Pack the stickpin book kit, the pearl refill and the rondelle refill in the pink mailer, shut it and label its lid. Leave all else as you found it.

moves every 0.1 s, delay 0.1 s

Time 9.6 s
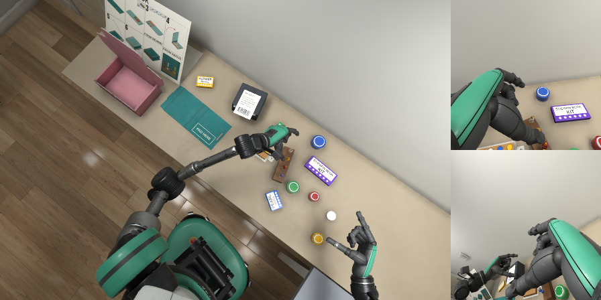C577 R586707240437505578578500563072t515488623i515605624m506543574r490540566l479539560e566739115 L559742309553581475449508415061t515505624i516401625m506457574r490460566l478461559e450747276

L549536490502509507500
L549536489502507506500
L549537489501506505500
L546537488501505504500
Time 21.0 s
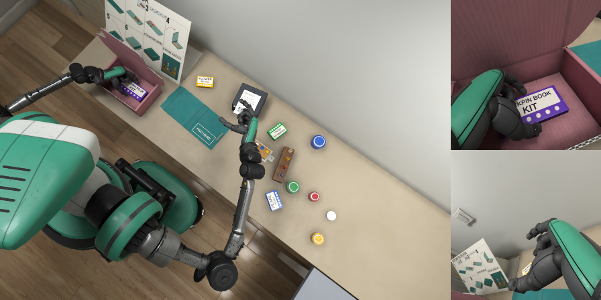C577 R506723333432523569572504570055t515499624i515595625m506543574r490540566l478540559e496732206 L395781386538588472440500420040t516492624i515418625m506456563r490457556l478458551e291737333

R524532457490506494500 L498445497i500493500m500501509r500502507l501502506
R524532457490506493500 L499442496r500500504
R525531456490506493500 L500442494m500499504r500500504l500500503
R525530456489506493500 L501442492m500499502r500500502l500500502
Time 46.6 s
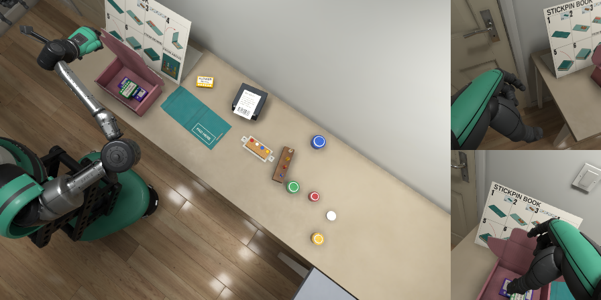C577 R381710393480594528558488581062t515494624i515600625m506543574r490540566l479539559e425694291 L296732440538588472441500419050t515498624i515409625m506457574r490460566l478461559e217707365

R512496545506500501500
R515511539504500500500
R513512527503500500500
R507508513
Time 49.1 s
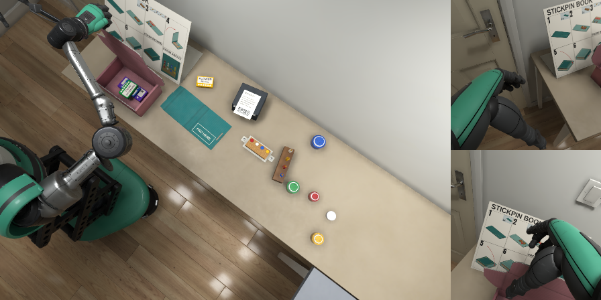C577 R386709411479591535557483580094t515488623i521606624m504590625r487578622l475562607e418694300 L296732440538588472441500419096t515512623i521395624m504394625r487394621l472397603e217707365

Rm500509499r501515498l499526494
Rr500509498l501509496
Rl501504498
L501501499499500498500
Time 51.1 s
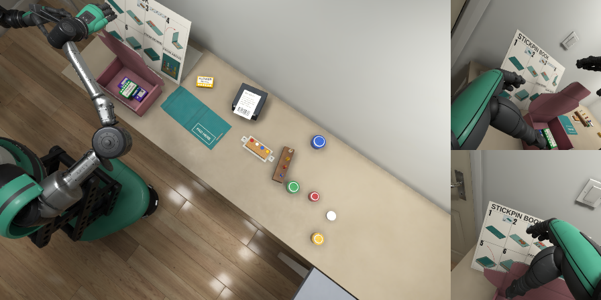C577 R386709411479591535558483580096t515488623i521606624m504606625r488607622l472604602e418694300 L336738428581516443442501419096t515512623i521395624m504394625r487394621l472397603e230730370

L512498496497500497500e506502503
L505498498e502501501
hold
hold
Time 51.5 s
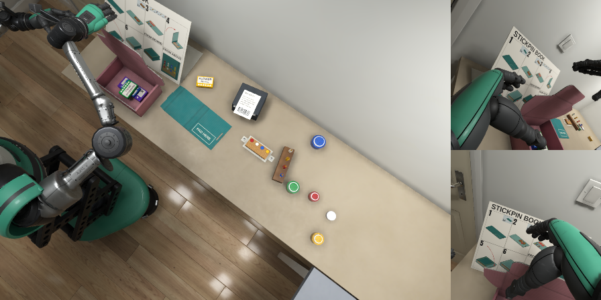C577 R386709411479591535557483580096t515488623i521606624m504606625r488607622l472604602e418694300 L341737427581510442442500419096t515512623i521395624m504394625r487394621l472397603e233731372

hold
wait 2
R497500500500500503500
R492500501501500507500e501498498 L500500500
R485500501501500512500e501498498
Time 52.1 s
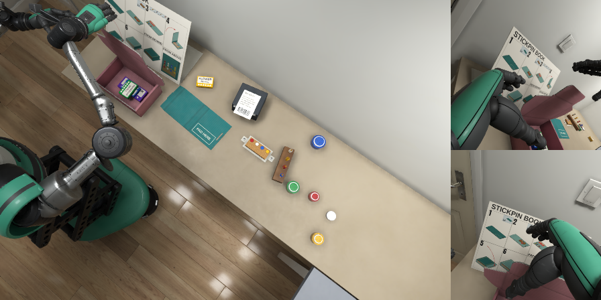C577 R386709411478591535558483580096t515488623i521606624m504606625r488607622l472604602e418694300 L341737427581510442442500419096t515512623i521395624m504394625r487394621l472397603e233731372

R479499501502500518500e501499499
R472498501502500524500e501502499
R468495501501501530500e501502499
R464492501500502536500e501502499
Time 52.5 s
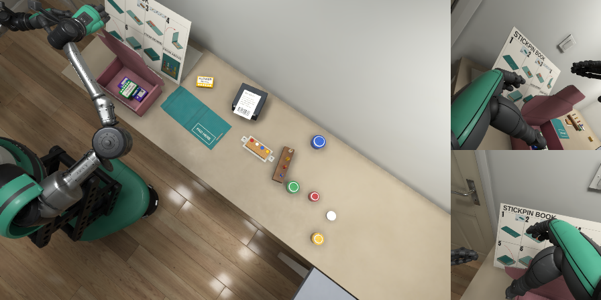C577 R377708412458583537560495580096t515488623i521606624m504606625r488607622l472604602e418694300 L341737427581510442442500419096t515512623i521395624m504394625r487394621l472397603e233731372

R461488500499503542500e501503500
R460481499497504547500e502503498
R462474498494505552500e502503498
R467468498490507557500e502503498
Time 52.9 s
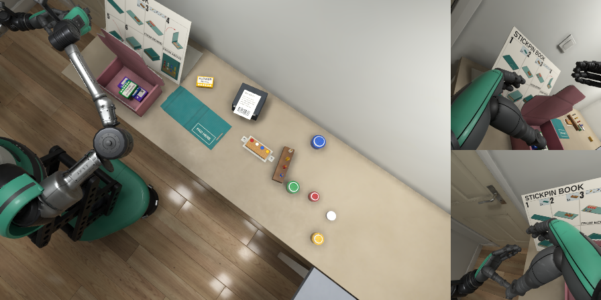C577 R360702412422549539557530577096t515488623i521606624m504606625r488607622l472604602e418695299 L341737427581510442442500419096t515512623i521395624m504394625r487394621l472397603e233731372

R474463499487508562500e502503498
R482460500483509566500e502503498
R493460502480509569500e502504498
R504462505477509571500e502505498
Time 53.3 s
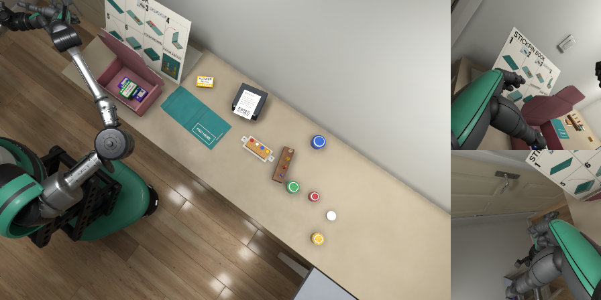C577 R349686412413483546519576562096t515488623i521606624m504606625r488607622l472604602e419696299 L341737427581510442442500419096t515512623i521395624m504394625r487394621l472397603e233731372

R515467509474508573500e502505498
R522473512472507574500
R530475514472507576500
R539474516475508578500
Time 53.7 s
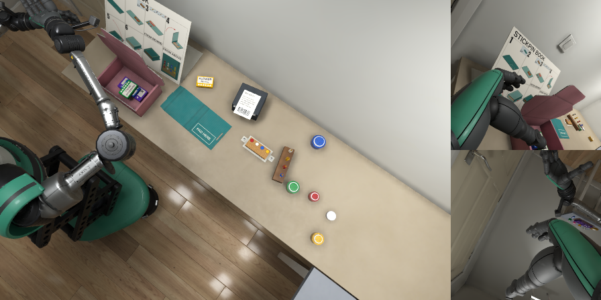C577 R355671417464439570443574535096t515488623i521606624m504606625r488607622l472604602e420697298 L341737427581510442442500419096t515512623i521395624m504394625r487394621l472397603e233731372

R548479516477510580500
R552492515478510580500
R550508512478510578500
R544521509478511575500e497505504
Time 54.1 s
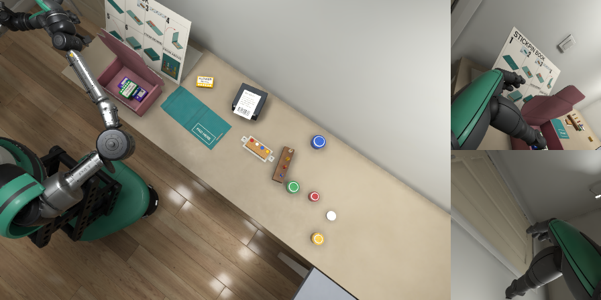C577 R375664424533467588406494533096t515488623i521606624m504606625r488607622l472604602e419698299 L341737427581510442442500419096t515512623i521395624m504394625r487394621l472397603e233731372

R536531505479512571500e498501502
R527536500480513567500e498501502
R518541495481513563500e498503503
R509542491481514557500e498503502
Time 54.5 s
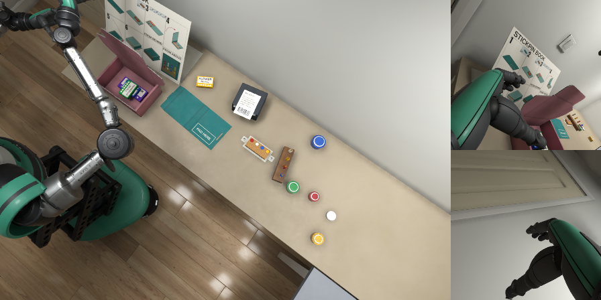C577 R391678426546538581455432558096t515488623i521606624m504606625r488607622l472604602e418700300 L341737427581510442442500419096t515512623i521395624m504394625r487394621l472397603e233731372

R502541488481514551500e498502502
R497536486481514545500e497501503
R495532484482514540500e498501502
R493526483484513533500e498501502
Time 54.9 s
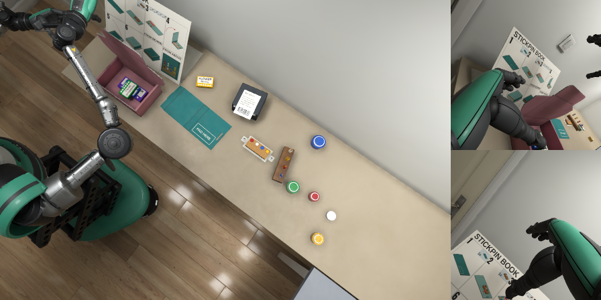C577 R392697421514580558519440578096t515488623i521606624m504606625r488607622l472604602e417701301 L341737427581510442442500419096t515512623i521395624m504394625r487394621l472397603e233731372

R493522484486511527500e499501501
R493517486488509522500e499500501
R494513488490507517500
R495508491492505511500
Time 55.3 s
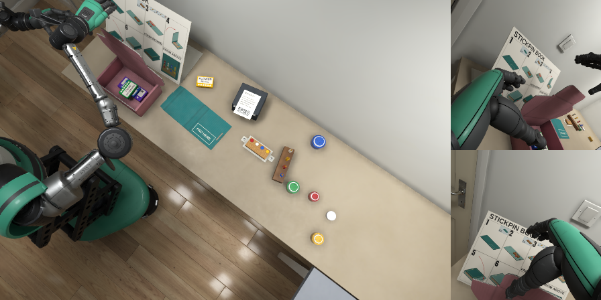C577 R388707414487590541551471581096t515488623i521606624m504606625r488607622l472604602e417702302 L341737427581510442442500419096t515512623i521395624m504394625r487394621l472397603e233731372

R497504494495503506500
R499501498
hold
hold
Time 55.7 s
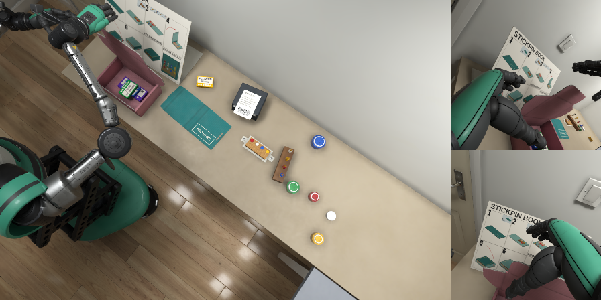C577 R387709411479591535558483580096t515488623i521606624m504606625r488607622l472604602e416702302 L341737427581510442442500419096t515512623i521395624m504394625r487394621l472397603e233731372

Rt500505501i500491501m500493500r500494500l500496502 L515501501503501505500t500495501i500510501m500506500r500507500l500505503e510503506
Rt500510501i500485501m500488500r500489500l501492504 L532503502507501510500t500489501i500515501m500511500r500512500l500509505e521503513
Rt500513501i500486501m500487501r500488500l501492504 L548504503510500514500t500488501i500514501m500512500r500513500l500510505
Rt500513500i500488500m500487500r500488500 L553505504512500515500t500487500i500512500m500512500r500513500l500510503
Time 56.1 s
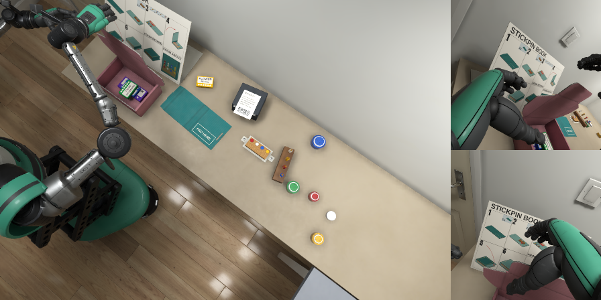C577 R386709411479591535557483580085t515495624i521594625m504597625r488598622l472599605e416702302 L349739427579520442441500419085t515504624i521407625m504402625r487403621l472404607e237732374

Rt500512500i500488500m500488500r500488500l500493503 L546504503510500513500t500488500i500512500m500512500r500513500l500510502
Rt500512500i500496500m500489500r500488500l500490503 L532503502508499510500t500488500i500511500m500512500r500513500l500512501
Rt500506500i500495500m500495500r500495500l500489502 L516502501504499506500t500488500i500512500m500512500r500512500l500507499
Rt500504500m500496500r500496500l500494500 Lt500489500i500511500m500512500r500512500
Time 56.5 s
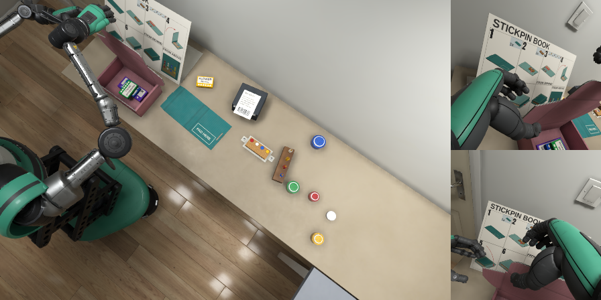C577 R387709411479591535557483580057t515511624i521583625m504583625r488583622l473588609e416702302 L365741429574540446441500419056t515489624i521421625m504417625r487419621l473420611e249730382

Ri500497500m500499500l500497500 Lt500490500i500505500m500512500r500505500l500506499
Rt500507500i500496500m500498500l500499500 Lt500492500i500504500m500505500r500505500l500503500
Rt500501500i500499500 Lt500497500m500504500r500503500l500504500
Ri500501500 Lt500497500m500502500l500503500
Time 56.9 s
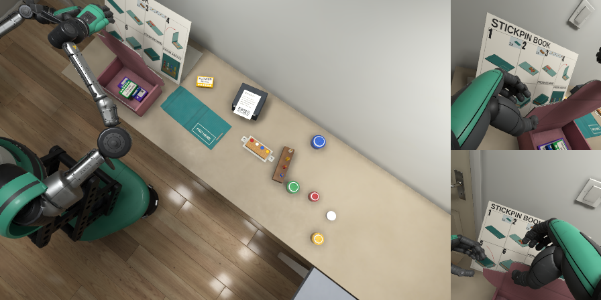C577 R387709411479591535557483580049t515515624i521579626m504580625r488581622l473583609e416702302 L365741429574541446441500419034t515478624i521429625m504428625r487428621l473425609e250729382

Lt500497499i500502499
R500499499 Lt500499500i501500500
Rm500501500 Lt500499500
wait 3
R499508497 L509500493498500497500t500496500i500505500m500505500r500504500l500505500
R498517494 L520501486495500493500
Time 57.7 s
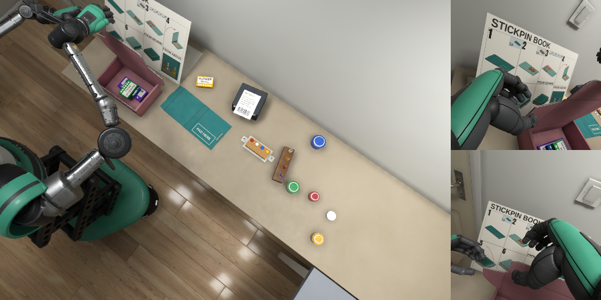C577 R387709411479591535557483580052t515514624i521580625m504581625r488581622l473583609e416702302 L365741429574541446441500419030t515475624i521431625m504431625r487430621l473428609e250729382

R498524492 L530503479493501490500t500496500i500505500m500505500r500504500l500505500
R499523493 L533503477492500489500t500496500i500505500m500505500r500504500l500505500
R498520495e505508494 L534502476491500488500t500496500i500505500m500505500r500504500l500506500e519520495
R498516497 L531501477492500489500t500496500i500506500m500505500r500504500l500506500
